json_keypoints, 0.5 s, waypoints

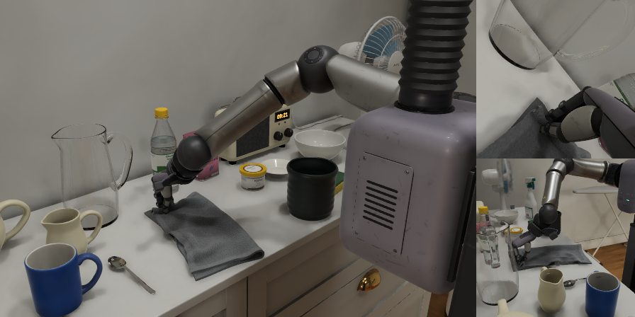R 607 35 19, 11 0 -99, 99 -3 11, 0, tips 13 30 106, 18 44 106, 3 42 107, -10 39 102. Camera -201 529 516, 69 -62 -38, -67 -74 0
{"arm": {"points": [594.2, 34.6, 138.6, 597.2, 34.9, 18.2, 617.1, 34.3, 20.4], "thumb": [13.4, 30.4, 105.6], "index": [18.2, 43.8, 106.0], "middle": [3.4, 42.3, 106.8], "ring": [-10.3, 38.7, 102.5]}}

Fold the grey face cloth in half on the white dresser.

{"arm": {"points": [588.0, 36.3, 145.6, 590.8, 36.8, 25.2, 610.7, 36.6, 27.4], "thumb": [18.8, 71.6, 80.7], "index": [14.8, 18.1, 92.0], "middle": [4.4, 27.6, 98.3], "ring": [-10.3, 38.8, 102.4]}}
